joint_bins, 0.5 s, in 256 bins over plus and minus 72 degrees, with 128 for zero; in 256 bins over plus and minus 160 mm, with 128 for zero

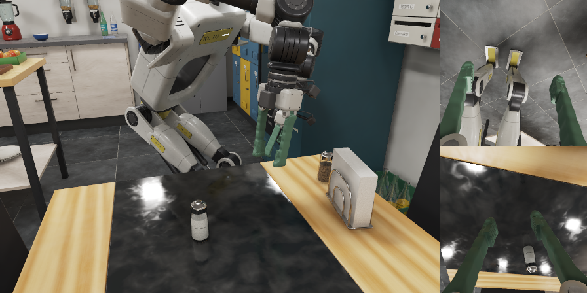R joints -19 143 38 79 -75 26 56, 634 -511 884, -7 -16 -98, 91 -41 0, 56. L joints 117 -7 -97 76 -84 9 173, 458 -52 693, -29 0 -96, 0 -100 1, 124. Torso joints 278. Camera 921 -1183 1222, -49 78 -40, 85 52 -3

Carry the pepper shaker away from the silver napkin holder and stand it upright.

126 122 143 130 134 130 163 115 128 128 128 128 128 128 128 255 128
